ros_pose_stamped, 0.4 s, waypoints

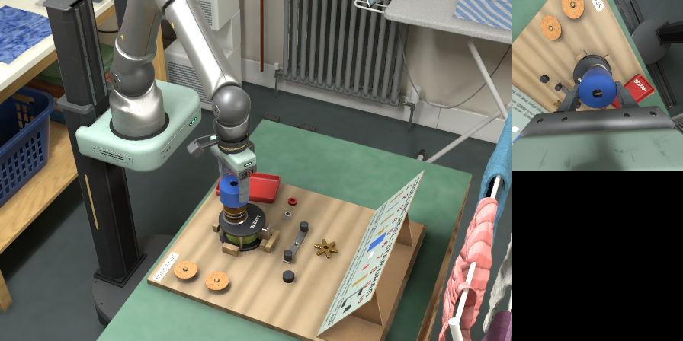R 464 -257 162, 0 0 -100, -86 52 0, 64. Camera 992 -1269 1190, -32 69 -65, 91 42 -1
pose: {position: {x: 0.4639, y: -0.2575, z: 0.1621}, orientation: {x: 0.491, y: -0.871, z: -0.002, w: 0.000}}
gripper: {position: 0.0644}

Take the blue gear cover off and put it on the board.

pose: {position: {x: 0.4690, y: -0.2535, z: 0.2131}, orientation: {x: 0.492, y: -0.871, z: -0.003, w: 0.000}}
gripper: {position: 0.0583}
